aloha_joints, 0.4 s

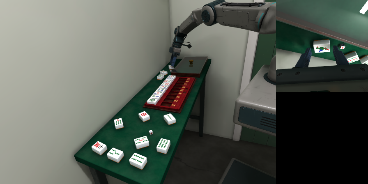R joints 24 76 -11 38 32 63 96, 739 -286 41, 22 21 -95, -69 73 0, 56. Torso joints 540. Camera 53 693 421, 68 -59 -44, -70 -70 -14
[0.427, 1.334, -0.194, 0.671, 0.550, 1.094, 1.677, 0.51, 0.540]

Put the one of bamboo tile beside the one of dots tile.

[0.423, 1.365, -0.191, 0.649, 0.552, 1.078, 1.680, 0.51, 0.540]
